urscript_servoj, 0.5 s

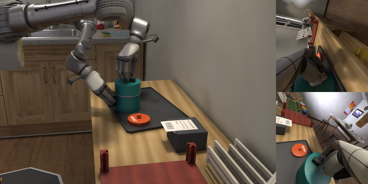R joints 91 60 -93 107 117 -104 -148, 537 -298 156, 0 0 -100, -87 -50 0, 14, tips 16 35 135, 25 65 136, 7 64 136, -11 62 132. L joints 91 2 -90 96 -154 57 -150, 457 -288 53, 68 -4 -73, 6 100 1, 10, tips 16 -36 134, 21 -62 135, 5 -62 135, -11 -47 60. Torso joints 693. Camera 62 -1406 541, 40 85 -35, 91 -42 1
servoj([1.5952, 1.0511, -1.6195, 1.8669, 2.0500, -1.8221, -2.5817]) # right
rq_move(221) # right
set_thumb([0.016, 0.035, 0.135]) # right
set_index([0.025, 0.065, 0.136]) # right
set_middle([0.007, 0.064, 0.136]) # right
set_ring([-0.011, 0.062, 0.132]) # right
servoj([1.5837, 0.0283, -1.5787, 1.6803, -2.6810, 1.0032, -2.6169]) # left
rq_move(231) # left
set_thumb([0.016, -0.036, 0.134]) # left
set_index([0.021, -0.062, 0.135]) # left
set_middle([0.005, -0.062, 0.135]) # left
set_ring([-0.011, -0.047, 0.060]) # left
set_torso([0.693])

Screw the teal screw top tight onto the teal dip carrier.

servoj([1.5722, 1.1447, -1.6112, 1.7407, 2.3232, -1.6171, -2.0968]) # right
rq_move(255) # right
set_thumb([0.022, 0.080, 0.111]) # right
set_index([0.021, 0.039, 0.124]) # right
set_middle([0.006, 0.050, 0.130]) # right
set_ring([-0.011, 0.053, 0.128]) # right
servoj([1.5837, 0.0274, -1.5757, 1.6826, -2.6836, 1.0111, -2.6122]) # left
rq_move(255) # left
set_thumb([0.018, -0.077, 0.112]) # left
set_index([0.022, -0.043, 0.127]) # left
set_middle([0.005, -0.041, 0.124]) # left
set_torso([0.692])
